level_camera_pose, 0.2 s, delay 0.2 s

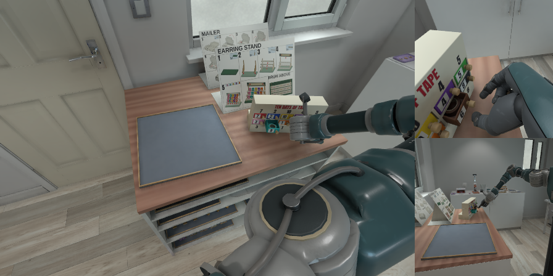R 393 528 519, 3 77 64, 100 0 -5, 13, tips 15 27 124, 15 66 126, 6 44 74, -10 41 66, -21 39 59. Base. Head -50 48. Camera 1422, 0 74 67, 100 0 0
R598632380503577564600500495013t500500500i500500500m500500500r500500500l500500500 B500500500 E500500

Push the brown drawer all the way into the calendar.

R598632381503577564600500495013
